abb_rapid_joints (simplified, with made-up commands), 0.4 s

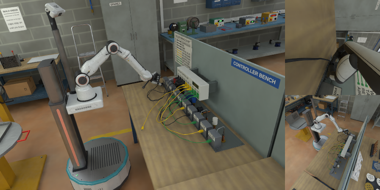R joints -9 50 96 -49 -41 -19, 794 219 29, 77 0 -64, -1 100 -1, 2, tips 26 47 155, 27 79 157, 9 62 92, -14 58 82, -30 58 74. Torso joints 546. Base. Camera 284 -1569 912, 14 87 -47, 97 -22 -11
MoveAbsJ [-8.8,50.0,96.2,-48.9,-41.3,-19.3], v10, fine, tool0;
g_MoveTo 1.7;
Set_thumb [25.5,47.2,155.2];
Set_index [27.4,78.9,156.5];
Set_middle [9.1,61.5,92.3];
Set_ring [-13.6,58.0,82.4];
Set_little [-30.2,57.8,74.5];
Set_torso [546.4];
Set_base [0.0,0.0,0.0];

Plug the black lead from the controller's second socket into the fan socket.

MoveAbsJ [-8.6,51.1,93.7,-50.6,-40.9,-17.6], v30, fine, tool0;
g_MoveTo 0.0;
Set_thumb [27.0,69.8,143.8];
Set_index [30.0,59.7,144.2];
Set_middle [9.1,64.5,89.2];
Set_ring [-14.4,59.6,79.9];
Set_little [-30.7,59.6,72.1];
